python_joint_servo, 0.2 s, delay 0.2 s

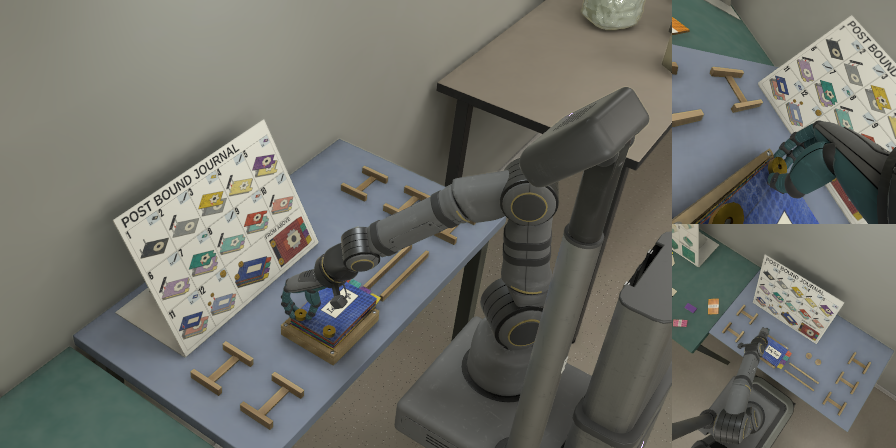R joints -48 -3 -22 132 -25 16 32, 410 166 61, -1 0 -100, 96 28 -1, 16, tips 11 25 104, 18 54 105, 3 53 105. Torso joints 458. Base. Camera -306 1083 1264, 44 -63 -64, -80 -60 4
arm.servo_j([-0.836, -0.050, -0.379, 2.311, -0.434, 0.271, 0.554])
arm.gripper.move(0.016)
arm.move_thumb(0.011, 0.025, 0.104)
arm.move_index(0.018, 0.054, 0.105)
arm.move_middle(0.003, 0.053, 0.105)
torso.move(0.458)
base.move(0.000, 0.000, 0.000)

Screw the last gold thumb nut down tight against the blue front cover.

arm.servo_j([-0.850, 0.063, -0.209, 2.192, -0.867, 0.690, 1.605])
arm.gripper.move(0.001)
arm.move_thumb(0.014, 0.038, 0.100)
arm.move_index(0.018, 0.047, 0.103)
arm.move_middle(0.003, 0.048, 0.104)
